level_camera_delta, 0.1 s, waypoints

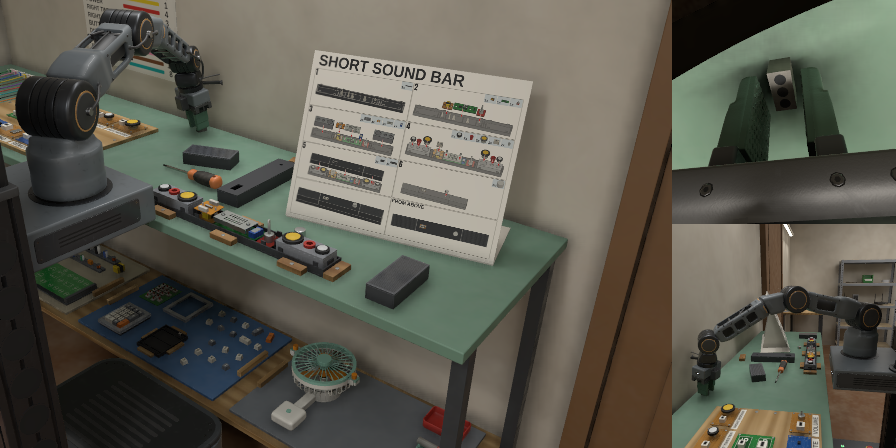R -366 669 1872, 13 98 11, 68 -1 -73, 25. Base. Camera 695, 2 46 89, 100 -4 0

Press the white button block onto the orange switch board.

R500502500500500500475 B500500500
